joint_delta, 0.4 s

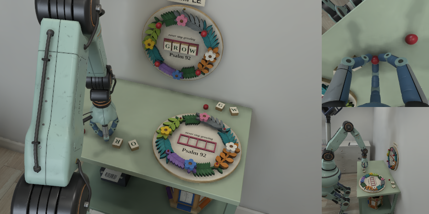R joints -14 24 122 -6 24 -11, 370 99 15, 0 0 -100, 87 50 0, 16, tips 0 -17 146, 14 8 146, -13 7 146. Torso joints 231. Base. Camera -280 -272 812, 72 19 -67, 29 -96 4

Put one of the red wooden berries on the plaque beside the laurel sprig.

R533466481521551446485t500509496i489494494m511493494 B500500500
